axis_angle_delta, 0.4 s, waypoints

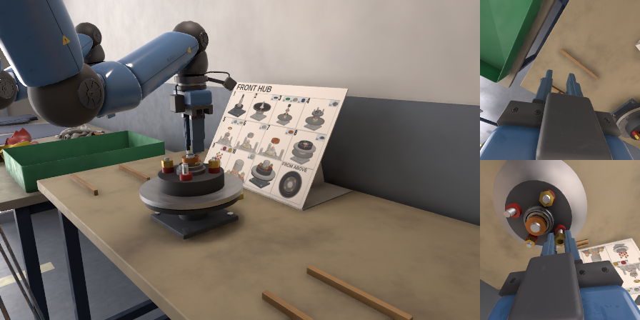R 481 -51 154, -1 0 -100, 14 99 0, 20. L 460 396 186, 14 7 -99, 42 -91 0, 30. Base. Camera 32 -735 341, 62 74 -26, 76 -65 -2

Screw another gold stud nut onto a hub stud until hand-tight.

right position: 0.0 0.0 -0.9; gripper: 0.0
left position: 0.0 0.0 0.0
base: 0.0 0.0 0.0
